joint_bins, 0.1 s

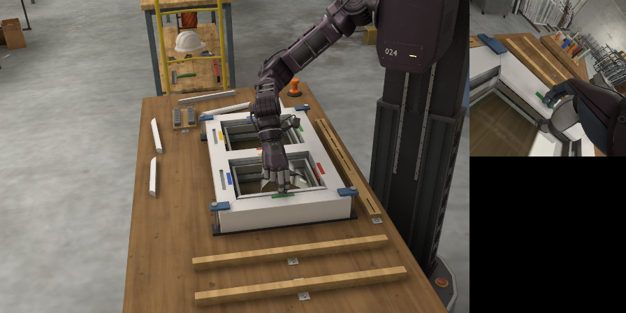R joints 40 38 -46 89 61 -58 -14, 539 -122 929, 3 2 -100, 69 73 3, 29, tips 12 17 104, 20 59 105, 5 59 105, -9 33 55, -18 33 50. Torso joints 766. Base. Camera 1432 483 1675, -65 -55 -52, -62 78 -5

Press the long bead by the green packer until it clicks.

128 128 128 128 128 128 128 98 128 128 128 128 128 128 128 128 128 128 128 128 128 128 128 128 128 128 128
